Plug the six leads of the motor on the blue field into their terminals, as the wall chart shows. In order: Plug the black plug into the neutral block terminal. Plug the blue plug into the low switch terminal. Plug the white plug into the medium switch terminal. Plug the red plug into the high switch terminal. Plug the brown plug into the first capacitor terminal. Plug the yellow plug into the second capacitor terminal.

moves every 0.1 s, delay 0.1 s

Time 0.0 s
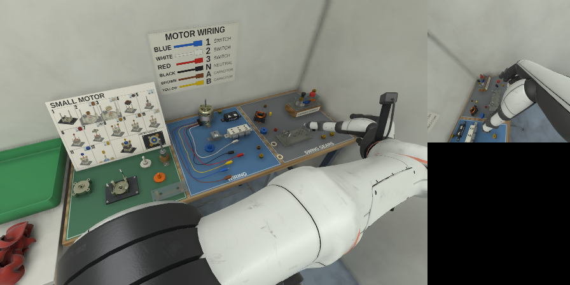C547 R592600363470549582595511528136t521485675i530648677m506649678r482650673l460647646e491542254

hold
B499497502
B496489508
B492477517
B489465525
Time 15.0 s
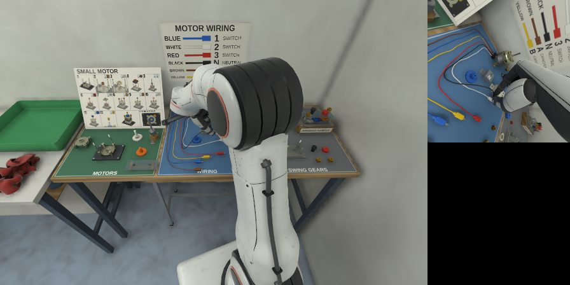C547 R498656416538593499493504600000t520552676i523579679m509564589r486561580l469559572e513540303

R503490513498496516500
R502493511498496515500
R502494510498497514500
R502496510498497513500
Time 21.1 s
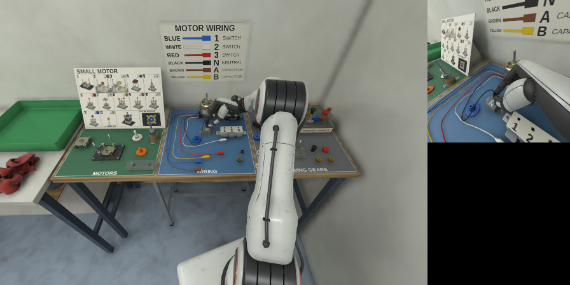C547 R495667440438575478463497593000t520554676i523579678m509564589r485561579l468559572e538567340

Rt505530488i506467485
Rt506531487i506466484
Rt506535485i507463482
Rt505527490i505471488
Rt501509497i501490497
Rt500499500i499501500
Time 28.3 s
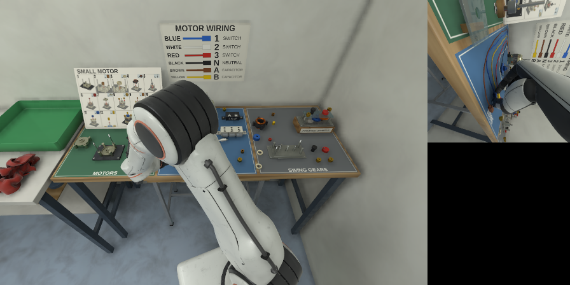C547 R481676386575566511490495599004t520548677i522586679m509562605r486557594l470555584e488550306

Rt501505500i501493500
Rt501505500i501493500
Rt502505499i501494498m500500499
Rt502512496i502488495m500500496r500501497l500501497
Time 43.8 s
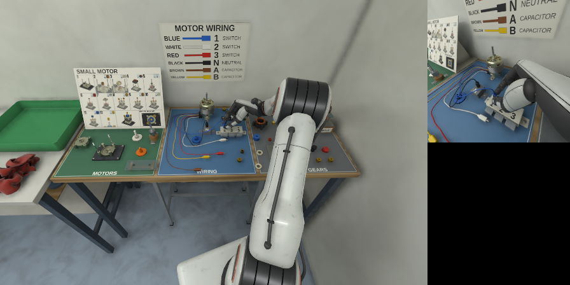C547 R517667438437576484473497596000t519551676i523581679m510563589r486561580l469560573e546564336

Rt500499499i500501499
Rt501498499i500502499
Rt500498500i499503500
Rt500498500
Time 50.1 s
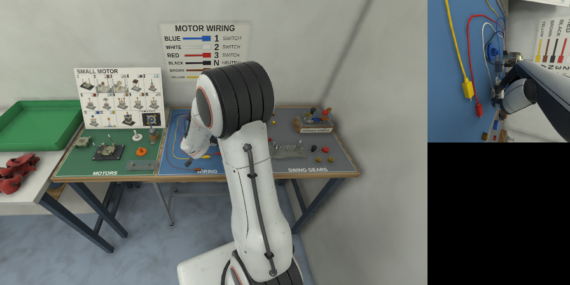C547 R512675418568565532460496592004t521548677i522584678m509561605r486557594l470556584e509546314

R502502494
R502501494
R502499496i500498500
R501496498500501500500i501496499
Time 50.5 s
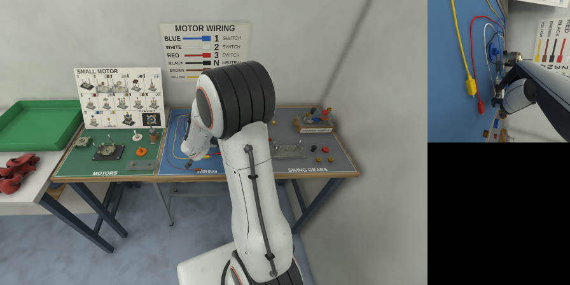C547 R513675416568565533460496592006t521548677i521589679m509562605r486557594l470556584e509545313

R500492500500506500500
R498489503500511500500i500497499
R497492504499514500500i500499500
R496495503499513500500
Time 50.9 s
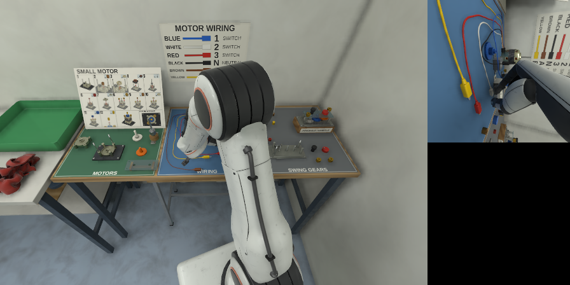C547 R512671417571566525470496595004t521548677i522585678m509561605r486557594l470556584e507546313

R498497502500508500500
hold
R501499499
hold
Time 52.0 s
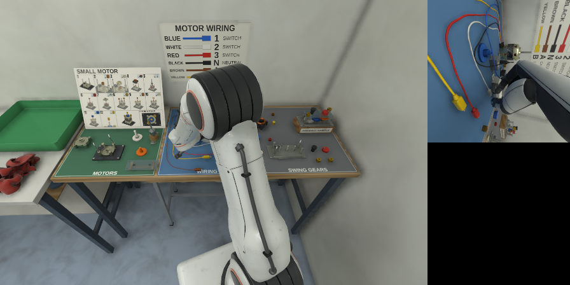C547 R512671417573566518480496598004t521548677i522585678m509561605r486557594l470556584e505547315

R498508503
R500507500
R500504499
R501502499
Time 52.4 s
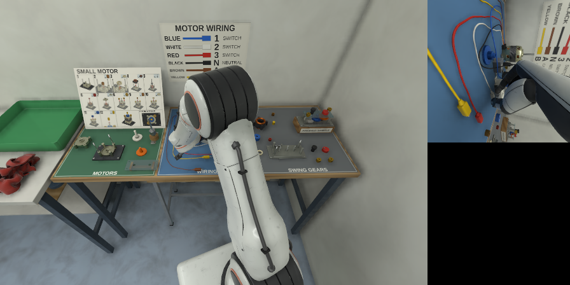C547 R510674418573566519478496598004t521548677i522584678m509561605r486557594l470556584e504549317

R501500498
R502500496i500501500
R502500495
R502499494
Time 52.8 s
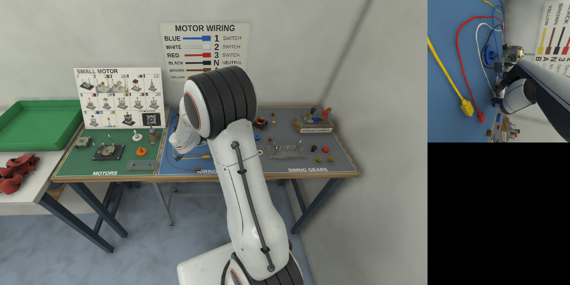C547 R511675417573566519478496598004t521548677i522585678m509561605r486557594l470556584e504549317

R502499495i499501500
R503499496i499500500
R502497498
R501494500500499500500
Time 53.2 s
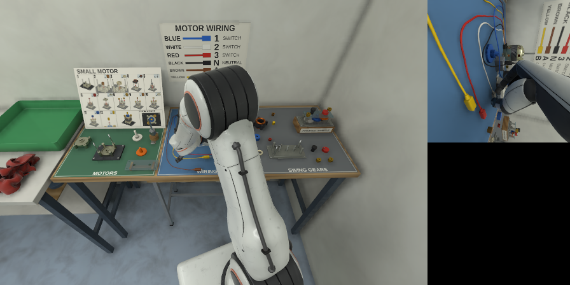C547 R511675416573566519478496597005t521548677i522586678m509561605r486557594l470556584e504549316

R501493501500495500500
R503494500500491500500
R504494500500489500500
R503494500500489501500
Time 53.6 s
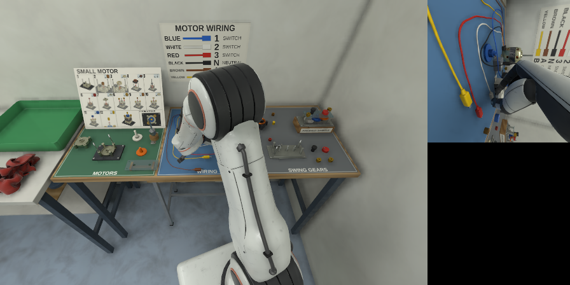C547 R511673417572565524471496596004t521548677i522585678m509561605r486557594l470556584e506546314

R502496499500493501500
hold
hold
hold
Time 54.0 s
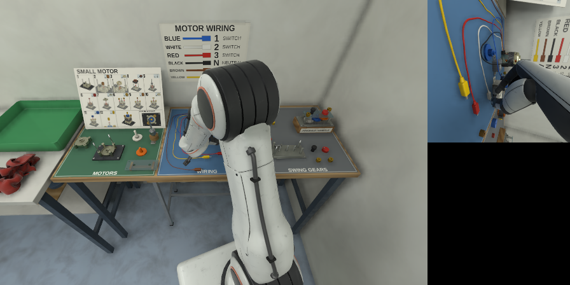C547 R512672417568566532461496592004t521548677i522585678m509561605r486557594l470556584e510544311

hold
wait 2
R500501500500505500500
R500502501500510500500
R500503501500512499500
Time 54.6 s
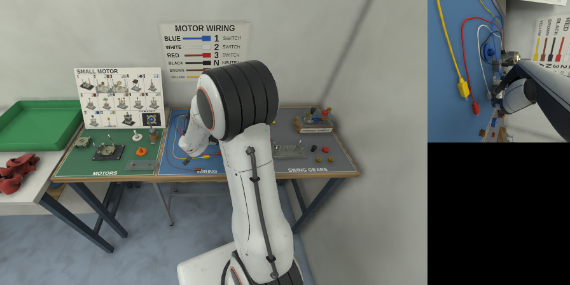C547 R512672417570566528466496594004t521548677i522585678m509561605r486557594l470556584e508546313

R500503500500511499500
R500506499500507500500
R500509499
R500510499
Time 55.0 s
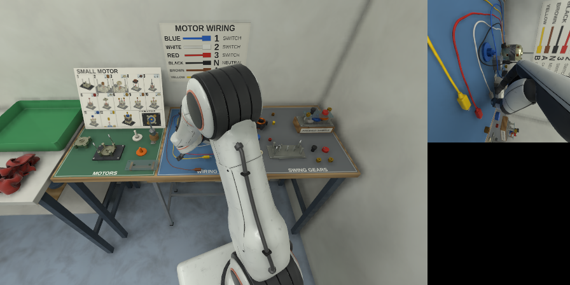C547 R512674417573566518479496598004t521548677i522585678m509561605r486557594l470556584e504549317

R500507499
R501503499
hold
Rt502502500i501496500
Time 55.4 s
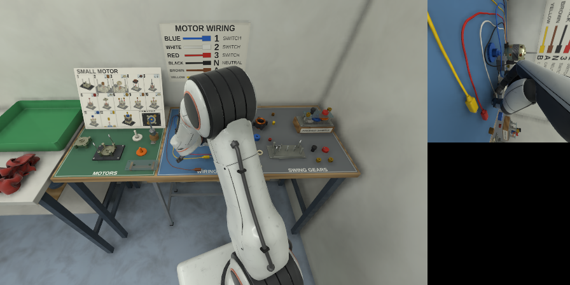C547 R512677417573566518479496598004t520548676i522585678m509561605r486557594l470556584e504550318

Rt502505500i501494500
Ri501494500
Rt501505500i501492499
Rt501502500i501491499
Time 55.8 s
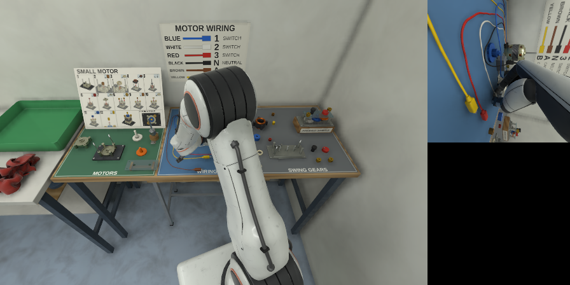C547 R512677417573566519479496598000t520551677i522583679m509561605r486557594l470556584e504550318

Rt501505499i501492498
Rt502513496i502484495m500500496r500500496l500500497
Rt503520494i504477492m500499495l501500496
Rt503521493i504477491m500500495r500500496
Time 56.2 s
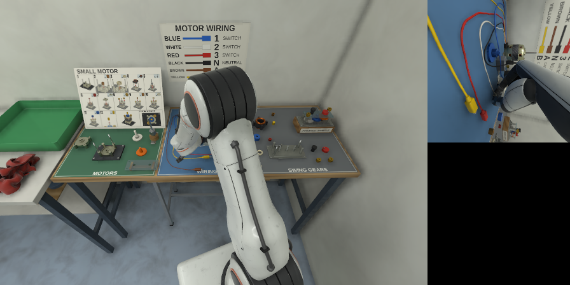C547 R512677417573566519478496598000t520552677i522580679m509561603r486557591l470556582e504550318

Rm500500495r500500496l501501496
Rm500500495r500500496
Rm500500496r500501496l500501497
Rm500500496r500501496l500501497
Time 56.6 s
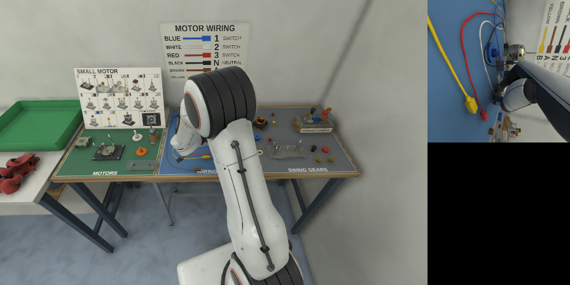C547 R512677417573566519478496598000t520553677i523580679m509561596r486557586l470557577e504550318

Rm500500496r500501496l500501497
Rm500500496r499501496l500501497
R500500498
R496495499m500502498r499502498l500501498
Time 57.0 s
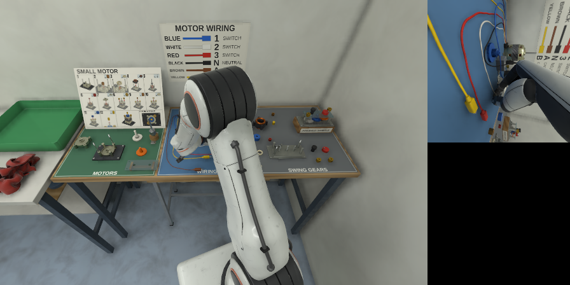C547 R512677417573565519478496598000t520553677i523580679m509562591r486558582l469558574e504550318

R490486501
R484473504499500504500t503517494i504480493m500502498r500502499l500501499
R481464505498500509500t502512497i502486496r500502498
R482459507496500513500t502514496i502484495
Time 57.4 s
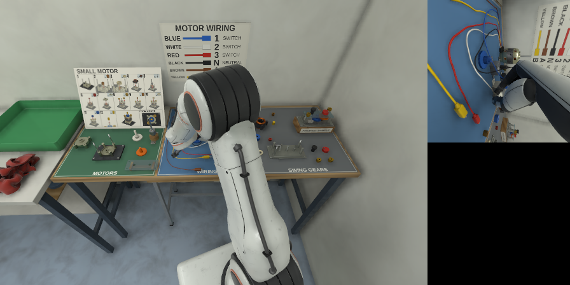C547 R506669418571569518479496598000t520552677i524579679m509564589r486560580l469559572e504548314

R484456509496499516500t502512496i501486495
R489458510496499518500t503515496i503484495
R494462509495500518500t503517495i503482494
R498466510496500518500t503519494i503481493
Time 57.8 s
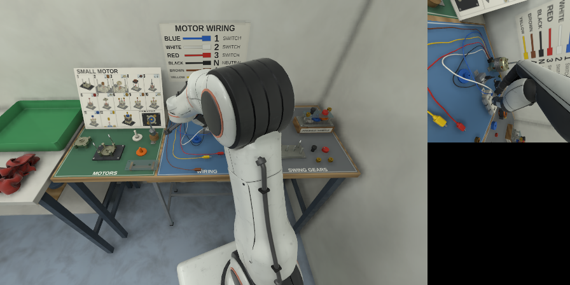C547 R499653422553584514478497598000t520552677i523579679m509564589r486561579l469560572e511541304

R500470509496499517500t503521493i503479492
R503475507496499516500i504478492
R504478507497500515500
R506483507497500514500
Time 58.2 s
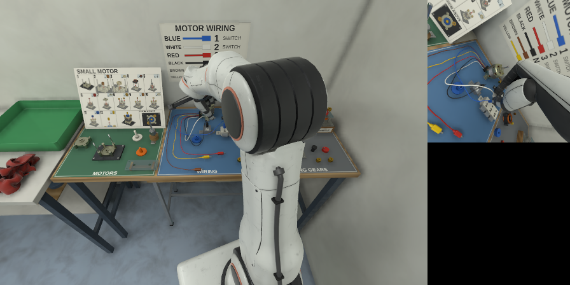C547 R497641426531595509478498598000t520552677i523579679m509564589r486561579l469560572e518538299

R506485507497500514500
R507485506497500514500
R508487506497499514500
R510489506497499514500
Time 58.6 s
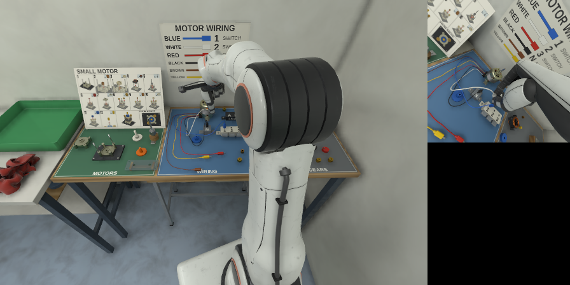C547 R499634429509599505478497597000t520552677i523579679m509564589r486561579l469560572e522537299

R512492506497500515500
R513494507496500517500
R515496508496499518500
R518499508496499518500
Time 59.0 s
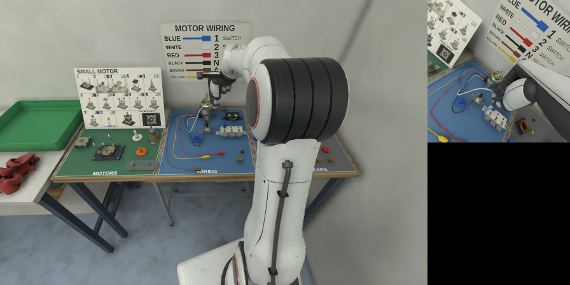C547 R502631432489599500478498597000t520552677i523579679m509564589r486561579l469560572e525538302

R519503507496500518500
R521509507496500518500
R523515507496499518500
R525523507496499518500
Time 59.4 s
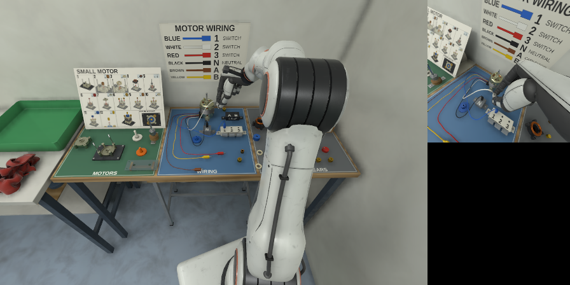C547 R509634435463593494477498597000t520552677i523579679m509564589r486561579l469560572e531542310

R527531506496500518500
R529539504497500516500
R528543502497500514500
R523541501498500510500
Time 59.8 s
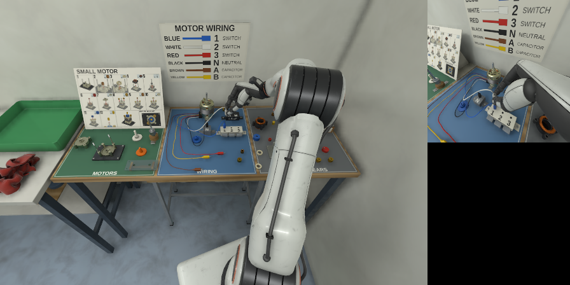C547 R520647438442581489477497597000t520552677i523579679m509564589r486561579l469560572e541552324

R518536500499501506500t504521493
R511525499
R507516498
R503507498
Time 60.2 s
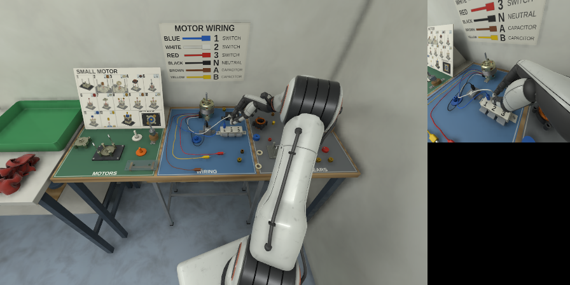C547 R527662438435575488478497597000t520552677i523579679m509564589r486561579l469560572e550562333

Rt504519494i502481493
R499499499t504513496i502487495
Rt504511497i502489496
Rt503511497
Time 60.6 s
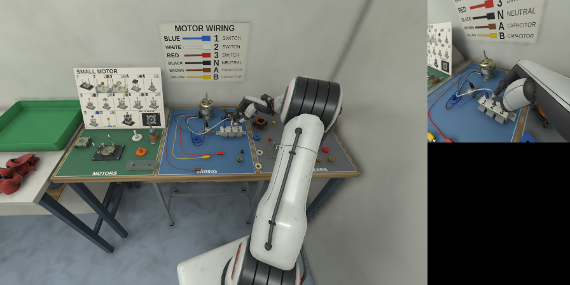C547 R527662438436576488478497597000t520552677i523579679m509564589r486561579l469560572e550562333

hold
hold
R498498498
hold
hold
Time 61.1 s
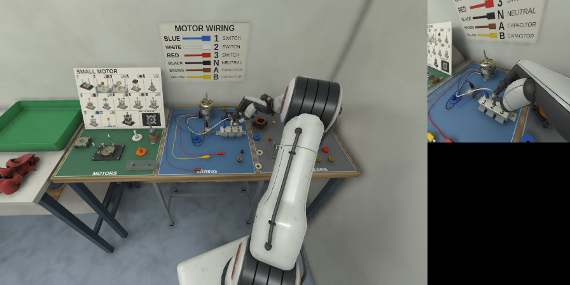C547 R526662438436576488478497597000t521551677i523579679m509564589r486561579l469560572e549562333

hold
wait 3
R500502500
R500505500
R500505500
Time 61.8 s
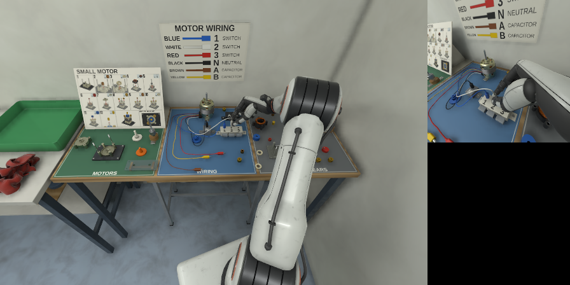C547 R527663438436576488478497597000t521551677i523579679m509564589r486561579l469560572e549562333

R500504499
R500504499
R500504499
R500503499
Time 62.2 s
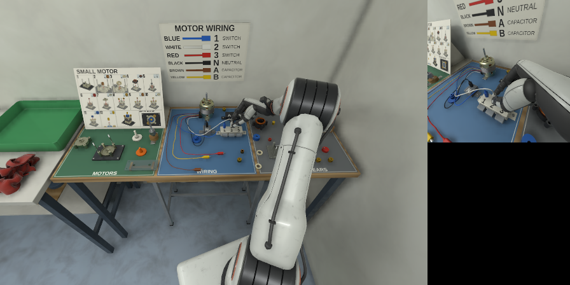C547 R527665439436576488478497597000t521551677i523579679m509564589r486561579l469560572e550564334

Rt502513496i502486496
R499502498t501515495i502485495
Rt501517495i502483494
Rt502519494i503481493
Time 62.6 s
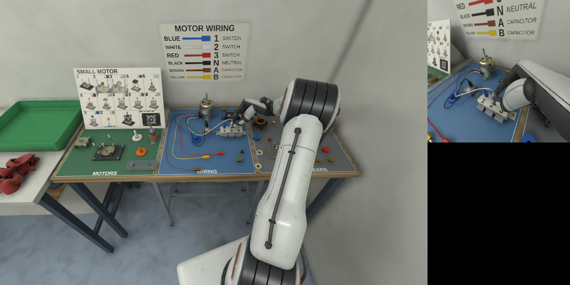C547 R527665439436576488478497597000t521552677i523579679m509564589r486561579l469560572e550564335

Rt502521493i504479492
Rt503526491i505475490m500500501r500500501
R498504498t504537485i506464483
R498507498t504539483i505462481
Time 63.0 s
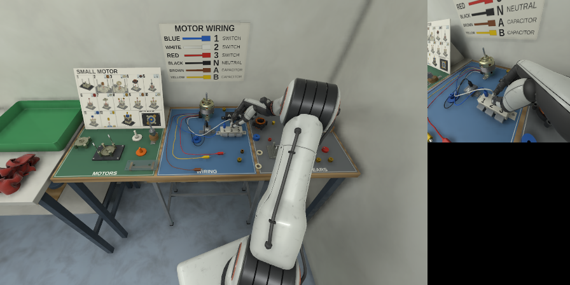C547 R527666439436576488478497597000t521552677i527578679m509564589r486561580l469560572e550564335

R497510497r499500500
R496512497m500500499
R496514497
R496513497
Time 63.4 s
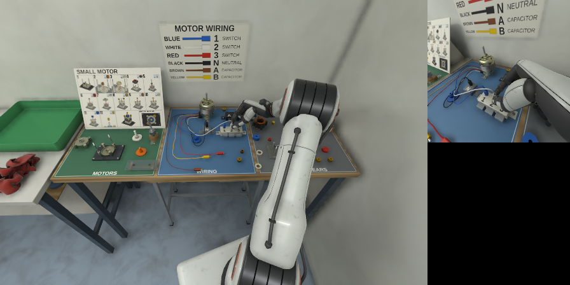C547 R526667439435575488478496598000t520553676i523579679m510564589r485561580l469560572e550565336

R496513497
R496512497
R497508497
R498504498
R499502498
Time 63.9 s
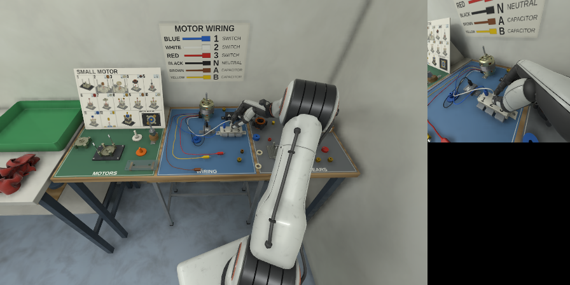C547 R526667439435575488478496597000t520553676i523579679m510564589r485561580l469560572e550565336

R499500498
R499499498
R500499498
hold
